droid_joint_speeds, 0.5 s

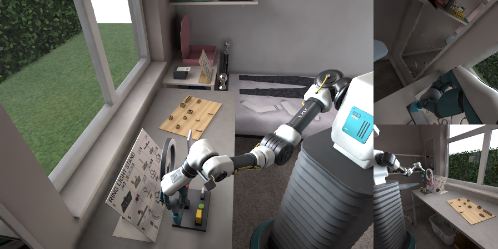R joints 57 -12 55 -16 -73 13, 708 -133 280, 6 -1 -100, 99 -11 6, 20, tips 33 28 125, 25 65 128, 4 59 127, -10 42 57, -22 42 51. Torso joints 451. Base. Camera 836 323 1002, -30 -72 -63, -91 42 -4

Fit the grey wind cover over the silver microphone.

[-0.01, 0.00, -0.03, 0.00, 0.04, 0.01, 0.97, -0.005, -0.002, 0.004, 0.000, 0.000, 0.000, -0.001, -0.005, -0.002, -0.002, 0.002, -0.002, 0.000, 0.000, 0.000, 0.000, 0.000, 0.000, 0.000]
